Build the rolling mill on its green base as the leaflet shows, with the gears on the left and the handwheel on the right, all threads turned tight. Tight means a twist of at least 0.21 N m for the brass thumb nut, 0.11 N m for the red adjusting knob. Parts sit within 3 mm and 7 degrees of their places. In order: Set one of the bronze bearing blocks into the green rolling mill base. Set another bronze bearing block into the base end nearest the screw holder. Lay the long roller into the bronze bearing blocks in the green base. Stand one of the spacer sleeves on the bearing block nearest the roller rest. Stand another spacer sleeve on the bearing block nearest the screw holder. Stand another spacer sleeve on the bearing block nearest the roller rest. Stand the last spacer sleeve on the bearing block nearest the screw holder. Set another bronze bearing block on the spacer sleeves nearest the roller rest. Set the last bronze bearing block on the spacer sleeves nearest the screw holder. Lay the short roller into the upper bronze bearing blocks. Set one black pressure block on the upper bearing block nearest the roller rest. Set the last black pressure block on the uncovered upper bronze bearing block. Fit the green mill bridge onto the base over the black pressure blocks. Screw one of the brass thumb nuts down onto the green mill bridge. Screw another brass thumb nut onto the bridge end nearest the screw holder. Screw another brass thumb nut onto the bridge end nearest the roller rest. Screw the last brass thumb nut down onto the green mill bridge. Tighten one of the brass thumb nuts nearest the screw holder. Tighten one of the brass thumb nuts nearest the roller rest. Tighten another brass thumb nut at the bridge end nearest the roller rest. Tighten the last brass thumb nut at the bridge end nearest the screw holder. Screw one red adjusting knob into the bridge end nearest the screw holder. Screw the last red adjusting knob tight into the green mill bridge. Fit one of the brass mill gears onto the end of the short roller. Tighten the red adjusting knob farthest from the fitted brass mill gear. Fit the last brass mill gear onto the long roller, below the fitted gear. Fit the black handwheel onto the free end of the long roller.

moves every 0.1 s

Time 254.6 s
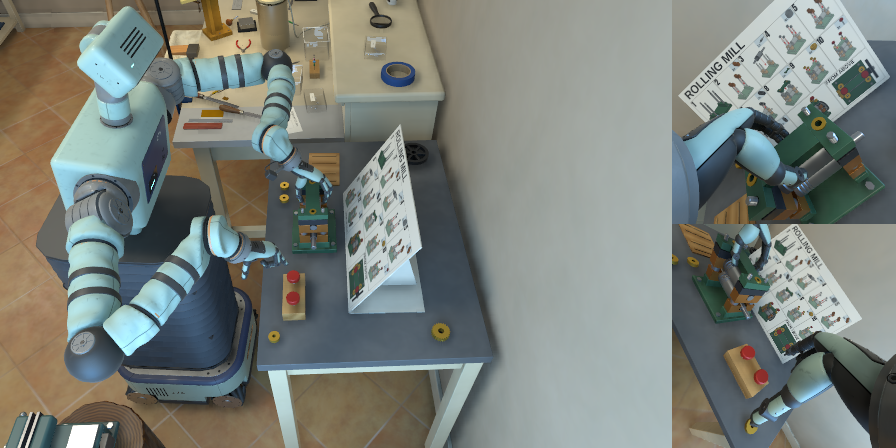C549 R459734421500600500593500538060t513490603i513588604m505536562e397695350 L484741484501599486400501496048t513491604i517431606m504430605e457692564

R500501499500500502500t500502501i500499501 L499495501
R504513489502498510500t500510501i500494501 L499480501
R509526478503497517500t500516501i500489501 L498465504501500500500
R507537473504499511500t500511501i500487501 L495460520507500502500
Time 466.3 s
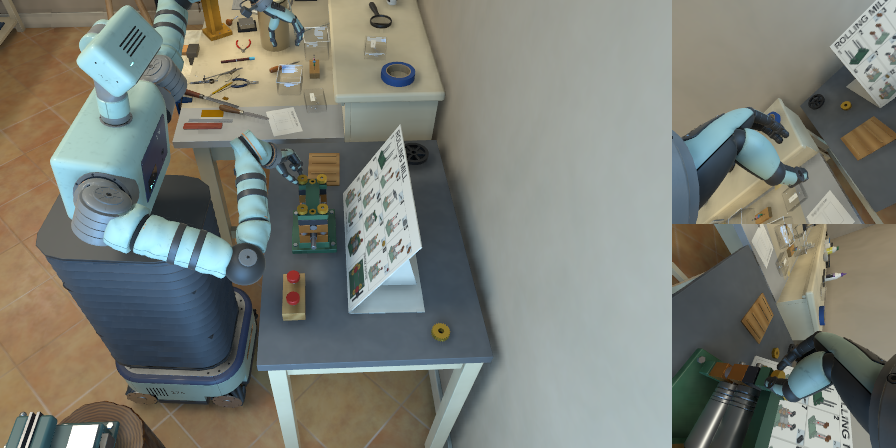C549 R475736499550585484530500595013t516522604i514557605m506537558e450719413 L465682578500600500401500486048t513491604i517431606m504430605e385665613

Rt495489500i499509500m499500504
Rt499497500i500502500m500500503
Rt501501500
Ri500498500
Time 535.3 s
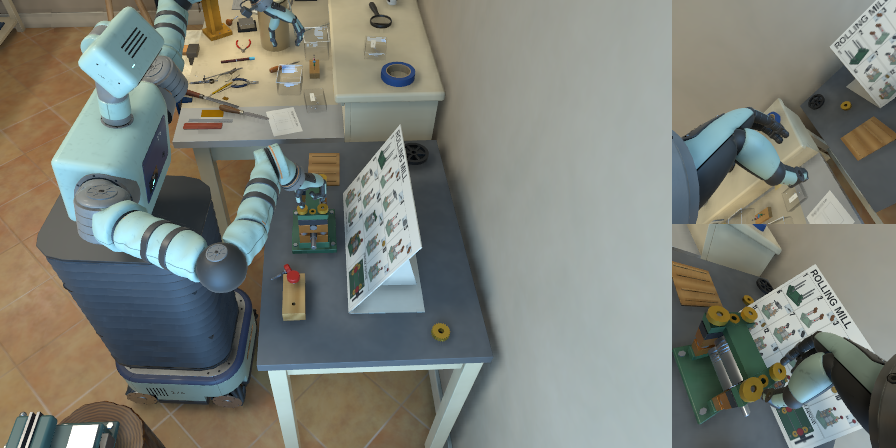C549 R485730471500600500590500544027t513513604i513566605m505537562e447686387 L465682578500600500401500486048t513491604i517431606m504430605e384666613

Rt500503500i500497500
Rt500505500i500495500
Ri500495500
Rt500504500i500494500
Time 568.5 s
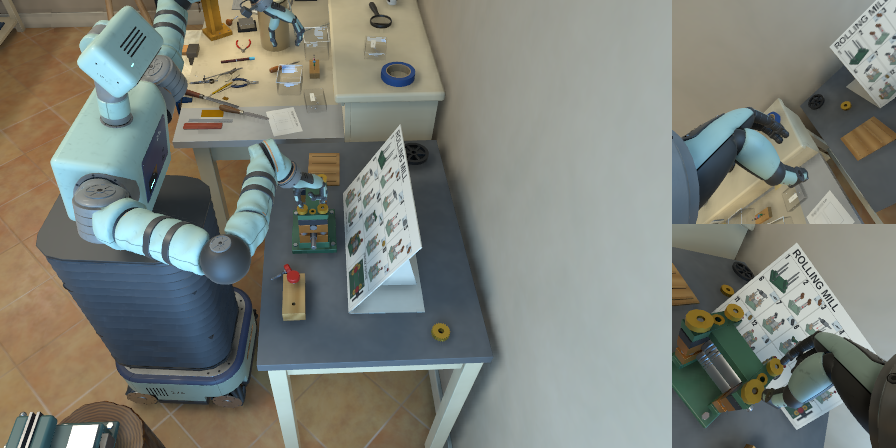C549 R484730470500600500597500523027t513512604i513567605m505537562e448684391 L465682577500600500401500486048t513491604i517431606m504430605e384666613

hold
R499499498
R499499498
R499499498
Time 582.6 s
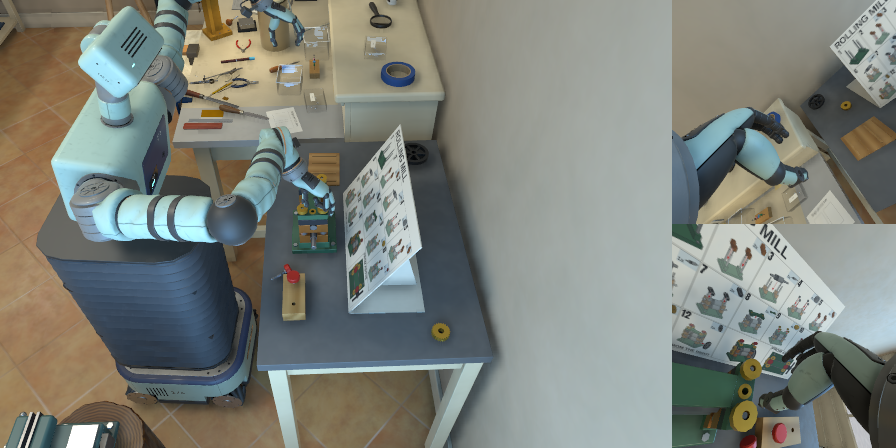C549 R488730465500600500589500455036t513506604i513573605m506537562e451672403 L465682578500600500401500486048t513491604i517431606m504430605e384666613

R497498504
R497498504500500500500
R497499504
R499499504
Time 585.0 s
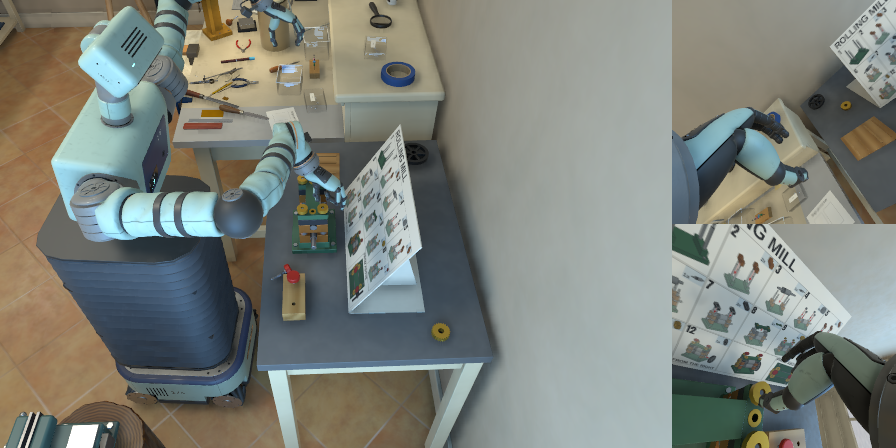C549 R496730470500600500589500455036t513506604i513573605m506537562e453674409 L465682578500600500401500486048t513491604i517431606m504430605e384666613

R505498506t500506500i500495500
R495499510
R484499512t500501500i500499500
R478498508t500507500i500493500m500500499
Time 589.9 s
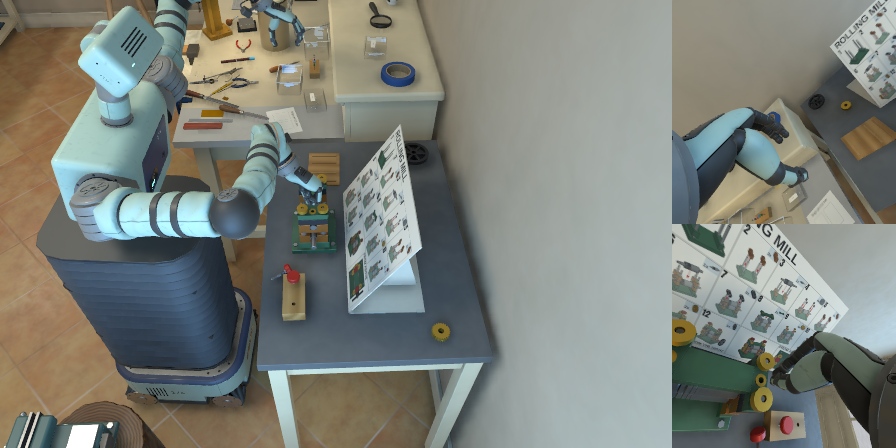C549 R484730470500600500590500456000t512533604i515542605m505537557e452671407 L465682578500600500401500486048t513491604i517431606m504430605e384666613

hold
hold
R498499499
Rt501503498i501498499
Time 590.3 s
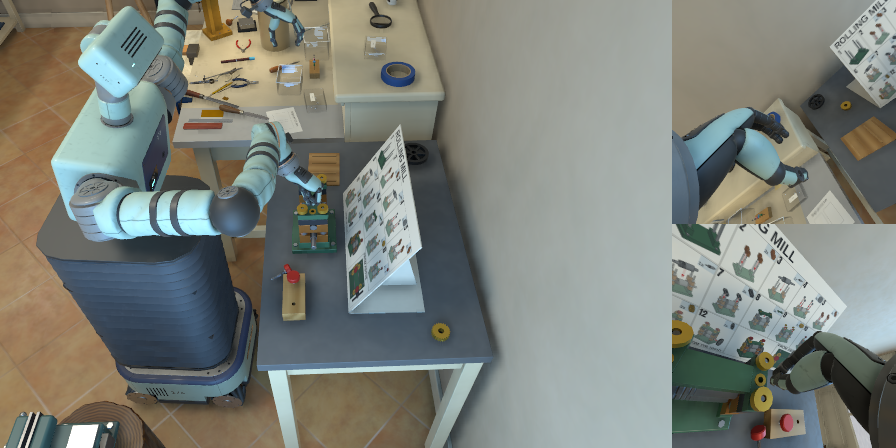C549 R484730470500600500589500455000t512533604i515542605m505537557e452671407 L465682577500600500401500486048t513491604i517431606m504430605e384666613

Rt500497500i499504501m500500501
Rt500486500i498518502m500500503
Rt500479500i498525502m500500505
Ri499523500
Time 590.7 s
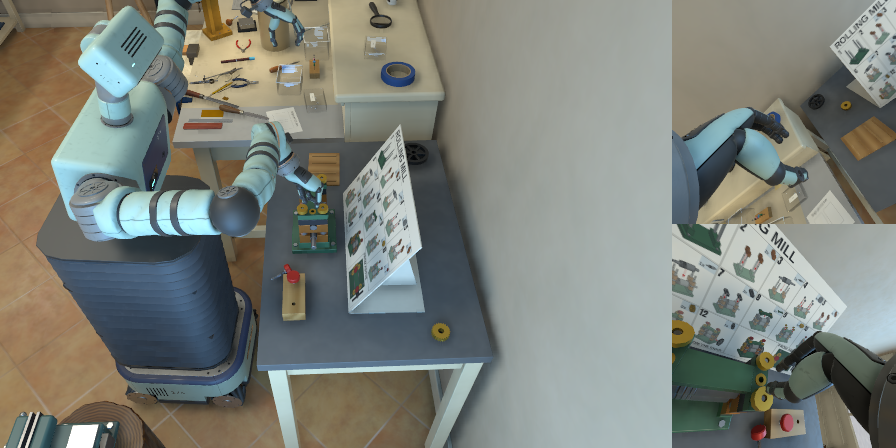C549 R484730470500600500589500455017t512518605i513558608m505537561e452671408 L465682578500600500401500486048t513491604i517431606m504430605e384666613

hold
Ri500506497
Ri500502498
hold
hold
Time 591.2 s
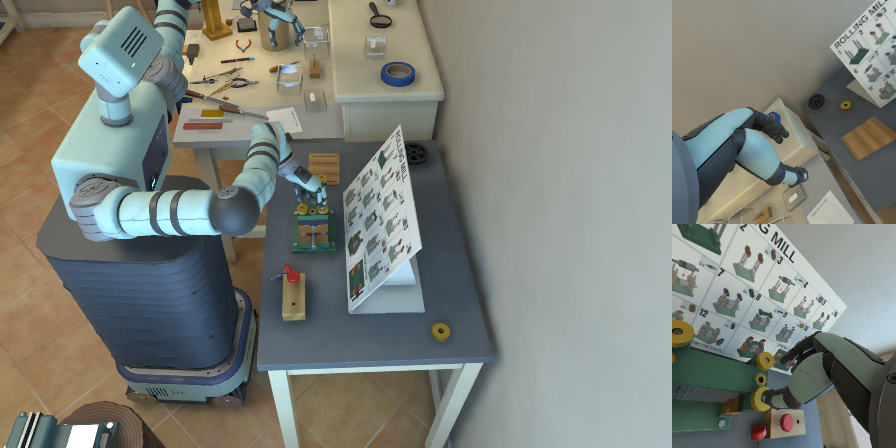C549 R484730470500600500589500455028t512511604i513567605m505537562e452671408 L465682578500600500401500486048t513491604i517431606m504430605e384666613

Rt501501500i500499500
hold
Rt500501500
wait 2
R513498504t500494500i500506500
R526497508
R526498501
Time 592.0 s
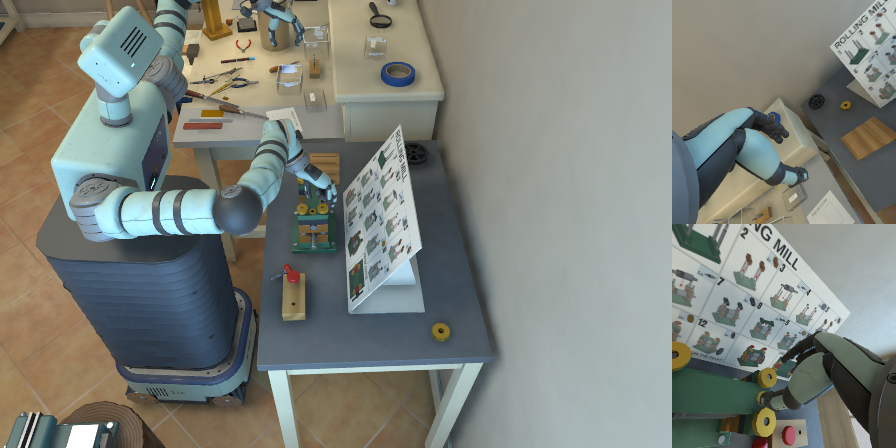C549 R490730472500600500589500455033t512508604i513571605m505537562e453673410 L465682578500600500401500486048t513491604i517431606m504430605e384666613

R520499492
R511498491
Re501506499
hold
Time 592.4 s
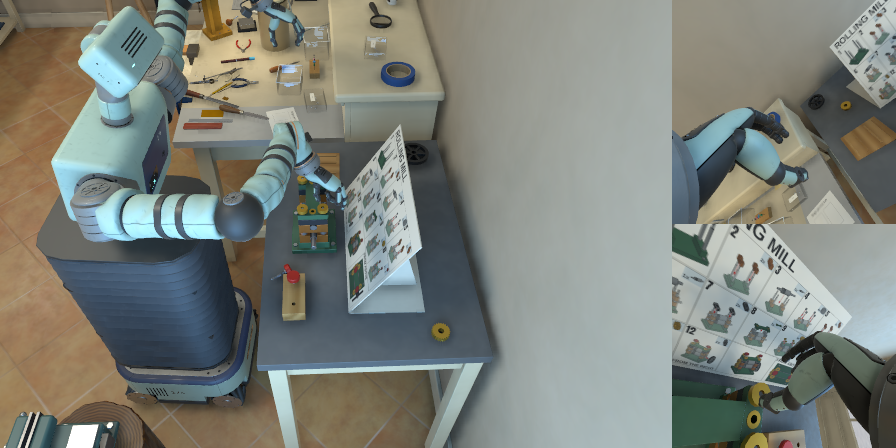C549 R496730469500600500589500455036t512506604i513572605m505537562e453675408 L465682577500600500401500486048t513491604i517431606m504430605e384666613

hold
hold
R499499499
R499499497
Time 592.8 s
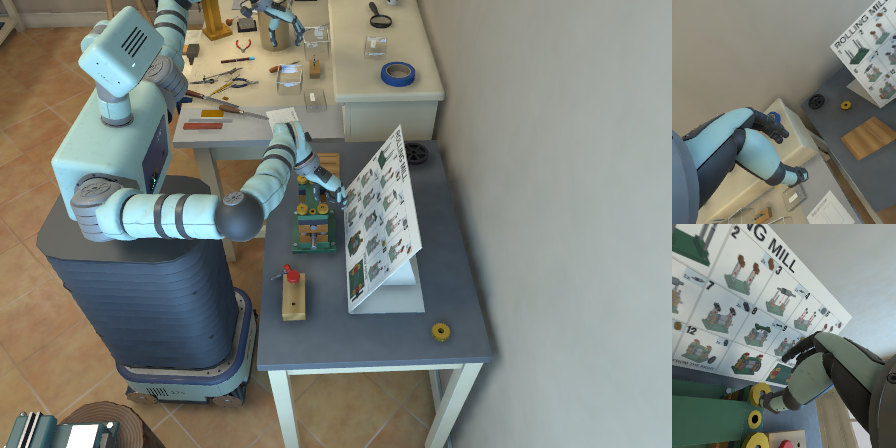C549 R496730470500600500589500455036t512506604i513572605m505537562e453675408 L465682578500600500401500486048t513491604i517431606m504430605e384666613

R500499495
R500498494
R500498494
R499499494
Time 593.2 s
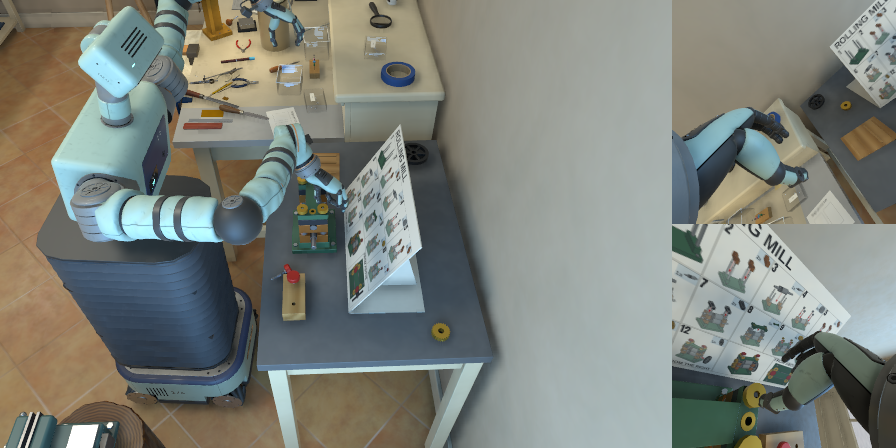C549 R496730468500600500589500455036t512506604i513572605m505537562e453676407 L465682578500600500401500486048t513491604i517431606m504430605e384666613

R498499494
R497498494
R497498494
R496498494
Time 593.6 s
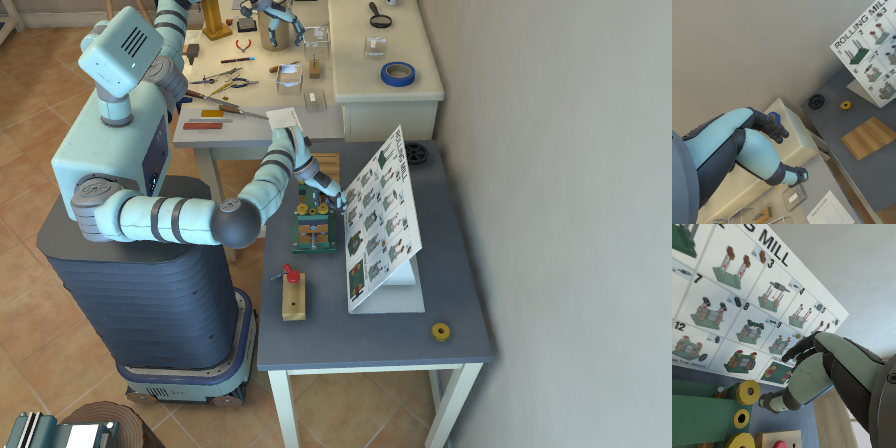C549 R496730465500600500589500455036t512506604i513572605m505537562e452675404 L465682578500600500401500486048t513491604i517431606m504430605e384666613

R495499494
R495499495
R495499496
R494498497
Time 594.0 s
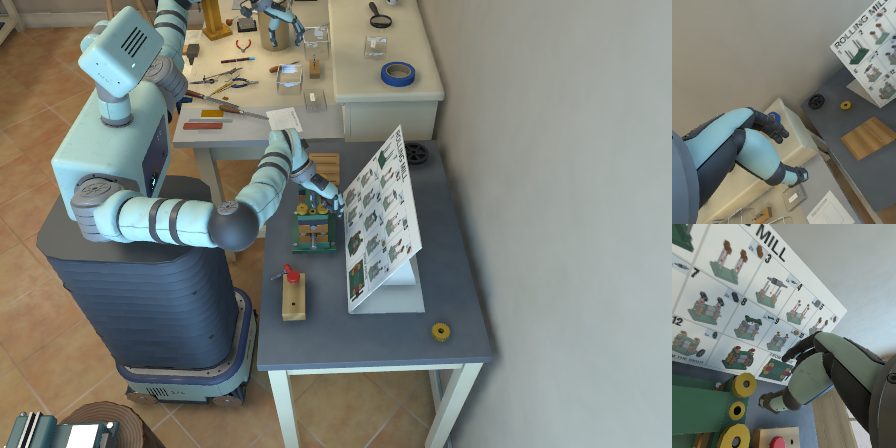C549 R494730464500600500589500455036t512506604i513572605m505537562e452675402 L465682578500600500401500486048t513491604i517431606m504430605e384666613

R493498497
R493498498
R494498500
R494499501
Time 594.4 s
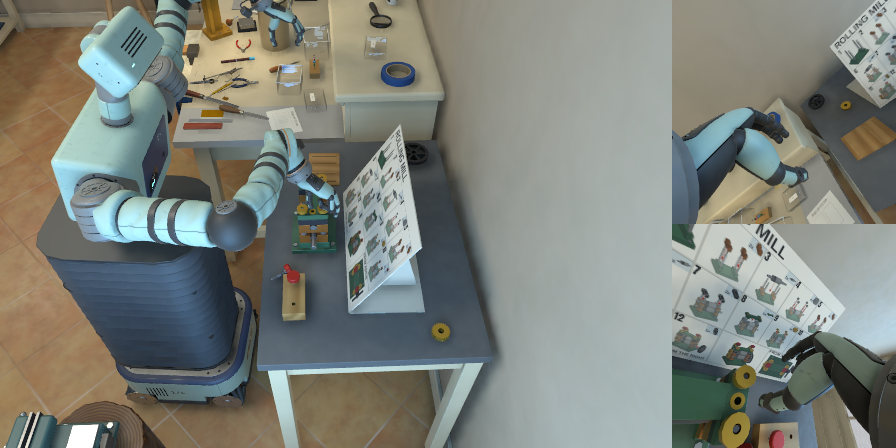C549 R491730463500600500589500455036t512506604i513572605m505537562e451674402 L465682578500600500401500486048t513491604i517431606m504430605e384666613

R493499501
R494498502
R495498502
R495499502
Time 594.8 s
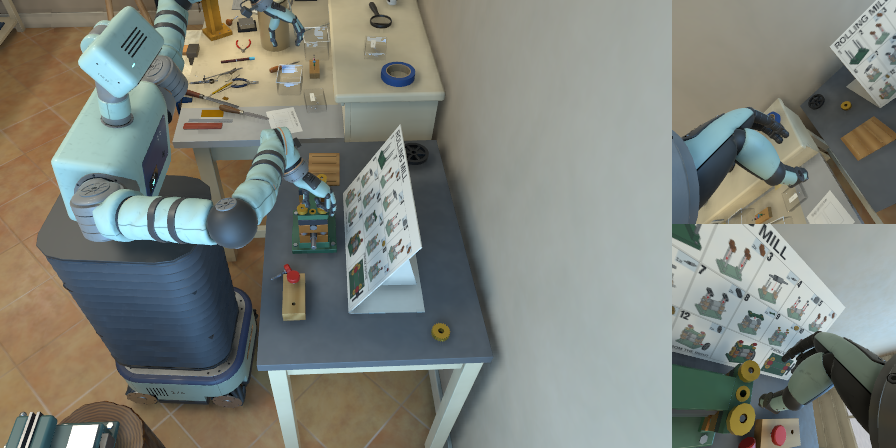C549 R489730464500600500589500455036t512506604i513572605m505537562e451673402 L465682578500600500401500486048t513491604i517431606m504430605e384666613

R495499503
R496499504
R497498505
R498498505
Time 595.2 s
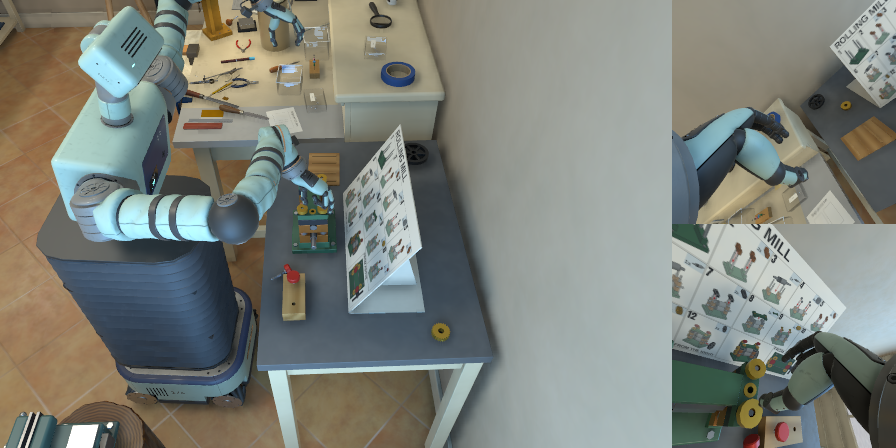C549 R488730467500600500589500455036t512506604i513572605m505537562e452672404 L465682578500600500401500486048t513491604i517431606m504430605e384666613

R499499504
R500499504
R500498504
R501498504
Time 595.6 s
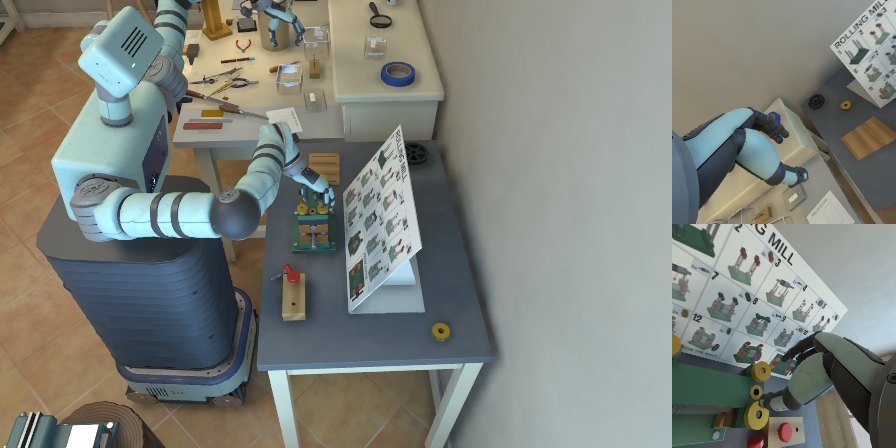C549 R488730469500600500589500455036t512506604i513572605m505537562e452672407 L465682578500600500401500486048t513491604i517431606m504430605e384666613

R502499504
R502499504
R502499502
R504498501
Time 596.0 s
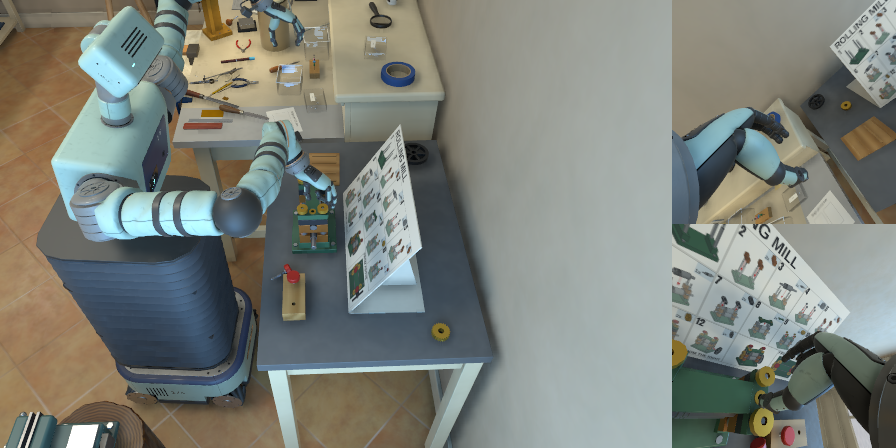C549 R490730471500600500589500455036t512506604i513572605m505537562e453673409 L465682578500600500401500486048t513491604i517431606m504430605e384666613

R504498501
R504499501
R504499500
R504498498
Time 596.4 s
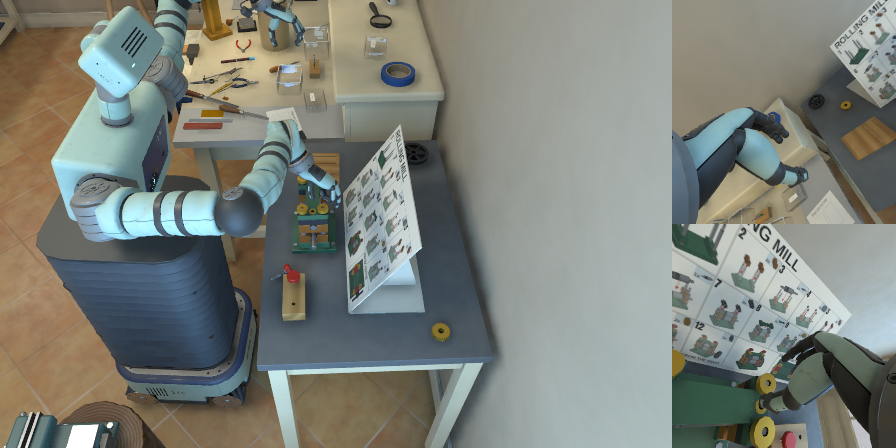C549 R492730471500600500589500455036t512506604i513572605m505537562e453674410 L465682578500600500401500486048t513491604i517431606m504430605e384666613

R504498498
R504498497
R504498496
R503499496
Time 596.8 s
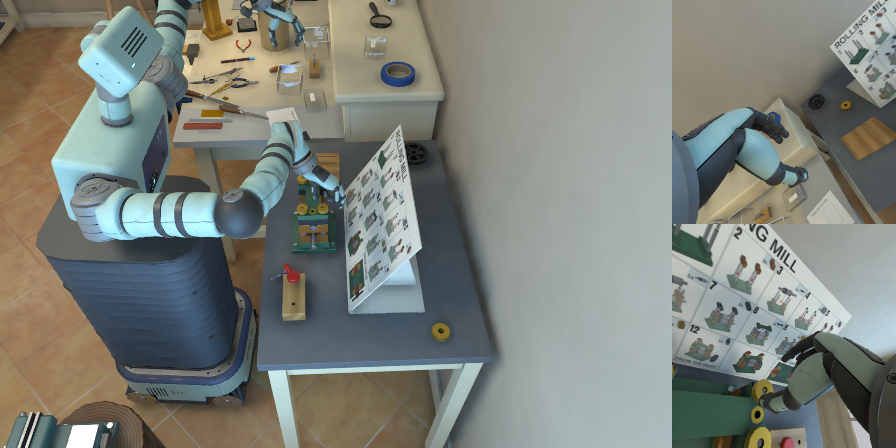C549 R495730470500600500589500455036t512506604i513572605m505537562e453674409 L465682578500600500401500486048t513491604i517431606m504430605e384666613

R503499496
R502498494
R501498494
R500499494
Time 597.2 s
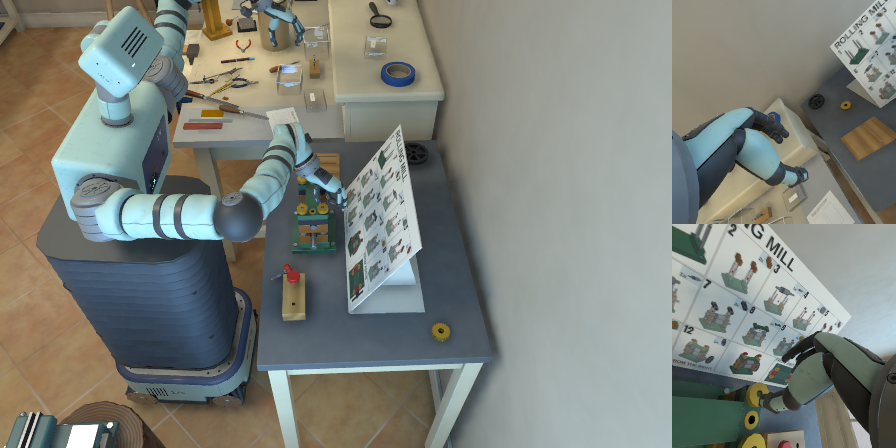C549 R496730468500600500589500455036t512506604i513572605m505537562e453675408 L465682578500600500401500486048t513491604i517431606m504430605e384666613

R500499493
R499498493e500505496
R498498494
R497499494
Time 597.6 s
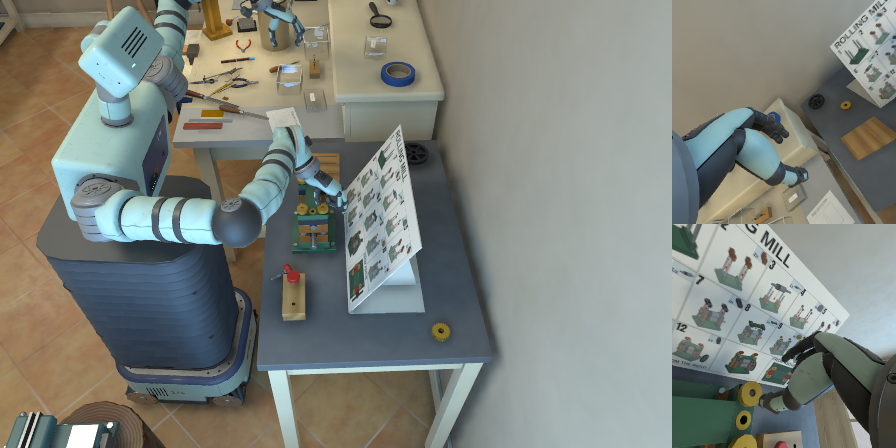C549 R496730466500600500589500455036t512506604i513572605m505537562e453676405 L465682578500600500401500486048t513491604i517431606m504430605e384666613

R496499494
R495498495
R495498495
R495499495
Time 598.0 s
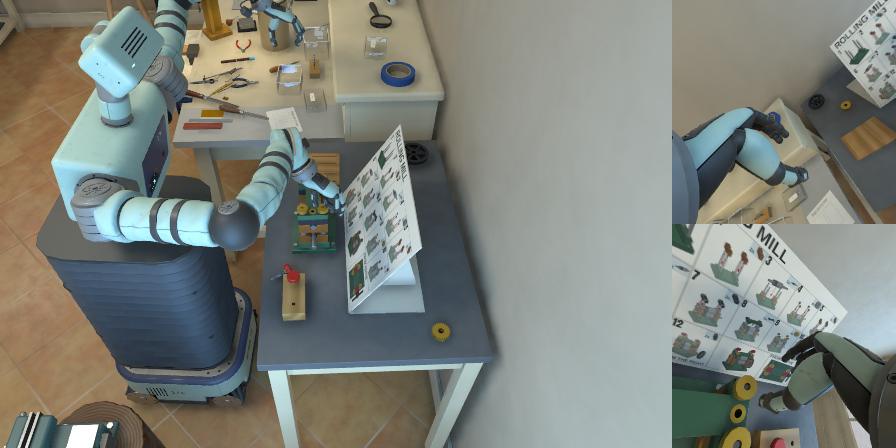C549 R494730464500600500589500455036t512506604i513572605m505537562e452675403 L465682578500600500401500486048t513491604i517431606m504430605e384666613

R494499496
R494499497
R494498498
R493498500
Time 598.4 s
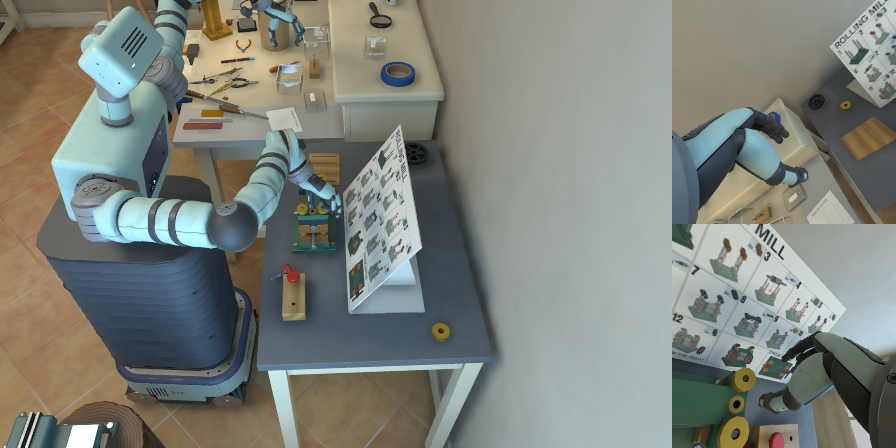C549 R492730463500600500589500455036t512506604i513572605m505537562e451675402 L465682578500600500401500486048t513491604i517431606m504430605e384666613

R493498500
R494499500
R494499501
R494498503
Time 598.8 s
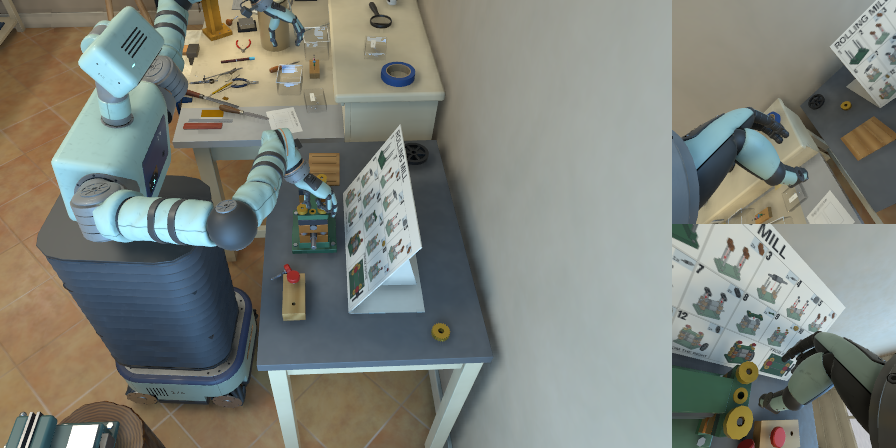C549 R490730464500600500589500455036t512506604i513572605m505537562e451674402 L465682578500600500401500486048t513491604i517431606m504430605e384666613

R494498503
R495499503
R497499504
R497498504
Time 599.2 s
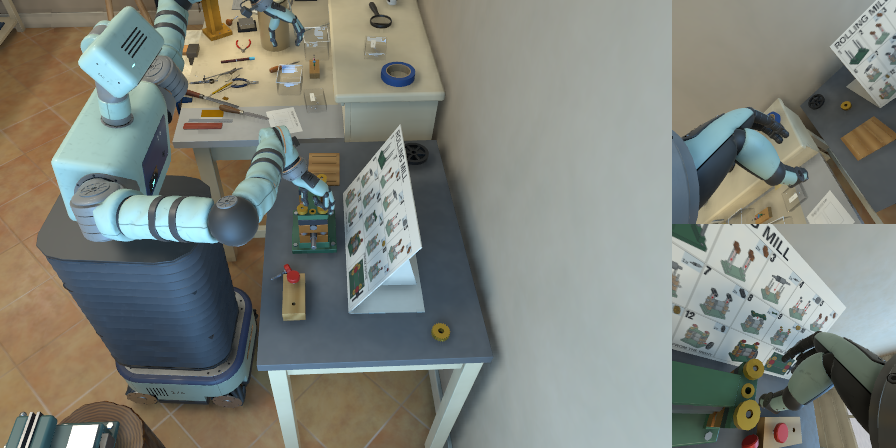C549 R488730466500600500589500455036t512506604i513572605m505537562e452673404 L465682578500600500401500486048t513491604i517431606m504430605e384666613

R497498504
R498499504
R500499504
R500498505
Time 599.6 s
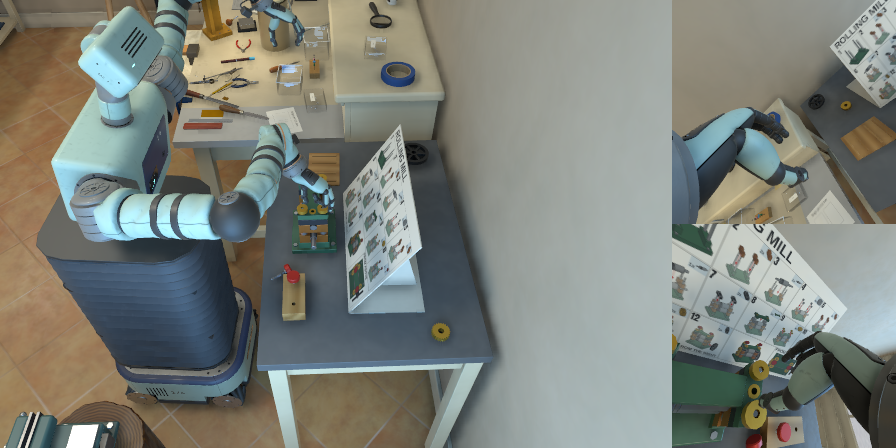C549 R488730468500600500589500455036t512506604i513572605m505537562e452673406 L465682578500600500401500486048t513491604i517431606m504430605e384666613

R500498505
R502499504
R502499503
R502499502500500500500
